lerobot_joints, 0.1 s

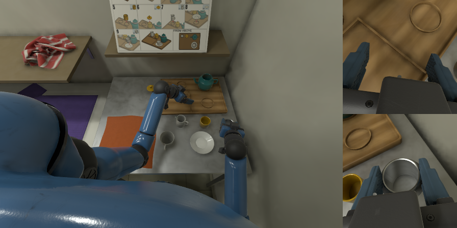R joints -15 -12 127 -14 -60 15, 522 -143 108, 84 1 -54, 1 -100 0, 55. L joints -1 14 102 27 -79 -35, 630 112 97, 55 -45 -71, -63 -78 0, 86. Torso joints 686. Base. Head 19 57. Camera 96 23 738, 51 18 -84, 32 -95 0
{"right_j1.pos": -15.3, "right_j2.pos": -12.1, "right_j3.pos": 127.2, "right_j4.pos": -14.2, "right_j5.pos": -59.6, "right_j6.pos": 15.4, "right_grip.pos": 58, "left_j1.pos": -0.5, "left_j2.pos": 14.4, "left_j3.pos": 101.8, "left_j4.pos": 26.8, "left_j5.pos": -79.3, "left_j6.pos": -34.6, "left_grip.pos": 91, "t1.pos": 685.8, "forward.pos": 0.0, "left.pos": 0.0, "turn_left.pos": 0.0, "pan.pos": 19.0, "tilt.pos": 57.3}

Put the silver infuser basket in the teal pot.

{"right_j1.pos": -15.8, "right_j2.pos": -10.1, "right_j3.pos": 126.1, "right_j4.pos": -14.0, "right_j5.pos": -60.5, "right_j6.pos": 15.0, "right_grip.pos": 43, "left_j1.pos": -0.5, "left_j2.pos": 14.4, "left_j3.pos": 101.7, "left_j4.pos": 26.8, "left_j5.pos": -79.3, "left_j6.pos": -34.7, "left_grip.pos": 91, "t1.pos": 685.9, "forward.pos": 0.0, "left.pos": -0.1, "turn_left.pos": 0.0, "pan.pos": 18.8, "tilt.pos": 57.3}
